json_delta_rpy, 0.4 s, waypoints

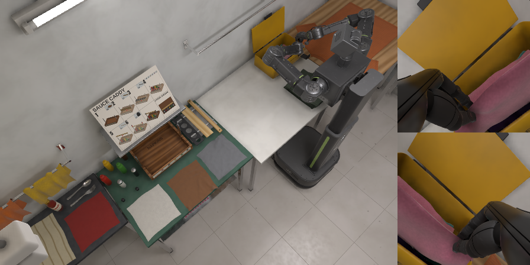R 505 -248 181, 14 0 -99, 99 0 14, 1, tips 12 32 106, 14 45 106, 4 45 105, -11 40 103, -23 40 92. L 505 -81 181, 14 0 -99, -99 0 -14, 0, tips 13 -28 105, 18 -42 106, 2 -38 106, -10 -38 103, -23 -40 92. Base. Camera -370 1203 1821, 43 -24 -87, -64 -76 -10

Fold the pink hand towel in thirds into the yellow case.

{"right": {"position": {"x": 3.3, "y": 0.0, "z": -0.8}, "grip": 0.00, "thumb": {"thumb_x": 3.2, "thumb_y": 26.6, "thumb_z": -11.6}, "index": {"index_x": 2.1, "index_y": -14.4, "index_z": -5.7}, "middle": {"middle_x": 0.4, "middle_y": -6.3, "middle_z": -2.8}, "ring": {"ring_x": -0.1, "ring_y": -1.2, "ring_z": -0.6}, "little": {"little_x": 0.1, "little_y": 0.0, "little_z": 0.0}}, "left": {"position": {"x": 4.3, "y": -0.2, "z": -0.7}, "rotation": {"roll": -0.4, "pitch": 0.2, "yaw": 0.0}, "thumb": {"thumb_x": 2.7, "thumb_y": -24.0, "thumb_z": -9.1}, "index": {"index_x": -2.3, "index_y": 15.0, "index_z": -7.1}, "middle": {"middle_x": 1.6, "middle_y": 5.2, "middle_z": -3.7}, "ring": {"ring_x": -0.7, "ring_y": -0.2, "ring_z": -0.6}, "little": {"little_x": 0.2, "little_y": -0.5, "little_z": 0.0}}, "base": {"forward": 0.1, "left": -0.1, "turn_left": 0.0}}
